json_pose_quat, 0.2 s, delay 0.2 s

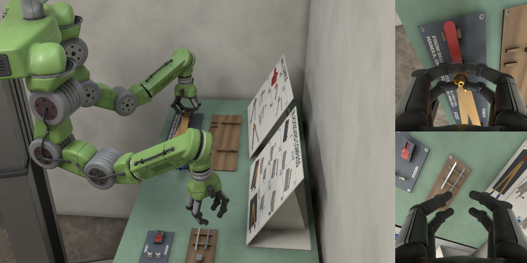R 466 -365 123, 12 7 -99, 94 31 14, 29, tips 18 -23 147, 18 22 147, -18 22 147, -18 -23 147. L 506 394 46, 0 -1 -100, 88 -47 0, 0, tips 18 9 130, 18 -4 130, -18 -12 130, -18 13 130. Base. Camera 292 -1435 1035, 12 85 -51, 99 -16 -4
{"right": {"position": [0.466, -0.365, 0.123], "rotation": [0.030, 0.582, 0.810, 0.064], "gripper": 0.029, "thumb": [0.018, -0.023, 0.147], "index": [0.018, 0.022, 0.147], "middle": [-0.018, 0.022, 0.147], "ring": [-0.018, -0.023, 0.147]}, "left": {"position": [0.506, 0.394, 0.046], "rotation": [0.002, 0.858, 0.514, -0.002], "gripper": 0.000, "thumb": [0.018, 0.009, 0.130], "index": [0.018, -0.004, 0.130], "middle": [-0.018, -0.012, 0.130], "ring": [-0.018, 0.013, 0.130]}, "base": [0.000, 0.000, 0.000]}

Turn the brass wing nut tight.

{"right": {"thumb": [0.018, -0.022, 0.146], "index": [0.018, 0.023, 0.147], "middle": [-0.018, 0.023, 0.147]}, "left": {"rotation": [0.004, 0.858, 0.514, -0.002], "gripper": 0.007, "thumb": [0.018, 0.017, 0.130], "index": [0.018, -0.014, 0.130], "middle": [-0.018, -0.018, 0.130], "ring": [-0.018, 0.018, 0.130]}}
